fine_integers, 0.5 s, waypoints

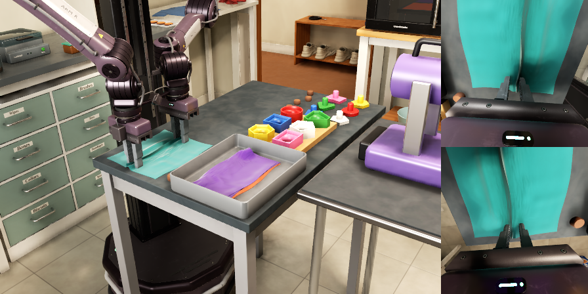R 326 -239 13, 0 0 -100, 97 23 0, 19. L 286 -71 13, 0 0 -100, -97 -24 0, 20. Base. Camera 1307 -673 570, -72 52 -45, 60 80 -5
32644,-23885,1336,19482,24620,-34,1930,28639,-7100,1337,24715,-19380,48,1987,0,0,0

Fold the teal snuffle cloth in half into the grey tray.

32612,-23921,936,19517,24641,-28,1232,28568,-7027,939,24722,-19419,-54,1256,-2,6,4
